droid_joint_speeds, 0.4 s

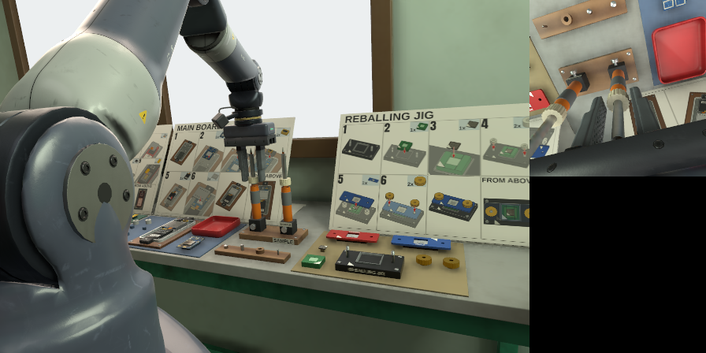R joints -38 55 51 0 74 -167, 534 364 146, 0 -1 -100, -42 91 -1, 31. Torso joints 489. Base. Camera 33 -290 313, 62 76 -20, 76 -64 -8

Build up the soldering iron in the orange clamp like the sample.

[0.00, 0.01, -0.01, 0.00, 0.01, -0.01, 1.00, 0.000, 0.000, 0.000, 0.000]
